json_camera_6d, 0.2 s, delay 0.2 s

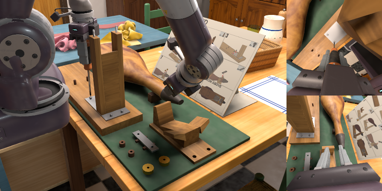R 88 -23 822, -19 23 95, 78 -55 29, 30. L -184 -123 924, 0 87 50, -34 47 -82, 30. Base. Camera 1310, -1 -87 -50
{"right": {"position": [0.088, -0.023, 0.822], "rotation": [-0.595, -0.800, 0.075, 0.780, -0.553, 0.292], "gripper": 0.030}, "left": {"position": [-0.184, -0.123, 0.924], "rotation": [0.941, 0.166, -0.294, -0.338, 0.470, -0.816], "gripper": 0.030}, "base": [0.000, 0.000, 0.000]}

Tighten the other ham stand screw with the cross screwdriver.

{"right": {"position": [0.088, -0.023, 0.821], "rotation": [-0.595, -0.800, 0.075, 0.780, -0.553, 0.292], "gripper": 0.030}, "left": {"position": [-0.184, -0.123, 0.927], "rotation": [0.876, -0.237, 0.420, 0.482, 0.434, -0.761], "gripper": 0.000}, "base": [0.000, 0.000, 0.000]}
